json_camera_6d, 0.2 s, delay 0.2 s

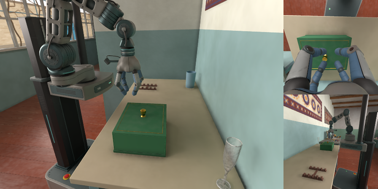R -53 -21 731, 3 92 39, 80 -26 54, 42, tips 0 -30 157, 31 0 157, 0 31 157, -31 0 157. Base. Camera 481, -2 -92 -39
{"arm": {"position": [-0.053, -0.021, 0.731], "rotation": [-0.596, -0.296, 0.746, 0.802, -0.258, 0.539], "gripper": 0.042, "thumb": [0.000, -0.030, 0.157], "index": [0.031, 0.000, 0.157], "middle": [0.000, 0.031, 0.157], "ring": [-0.031, 0.000, 0.157]}, "base": [0.000, 0.000, 0.000]}

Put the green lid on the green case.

{"done": true}
